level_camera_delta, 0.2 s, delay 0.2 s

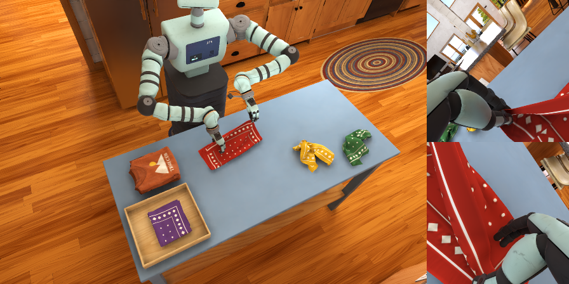R 58 1225 819, -11 98 15, 60 19 -78, 55, tips 13 6 105, 18 73 105, 4 73 105. L 233 1118 908, 14 97 -22, -52 26 81, 0, tips 14 -33 105, 18 -43 106, 5 -41 106. Base. Camera 2098, 2 82 57, 100 -3 0

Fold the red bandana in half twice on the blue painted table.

R493508512502498502501t500499500i500500500m500500500 L500500500t501476490i498515493m499508495
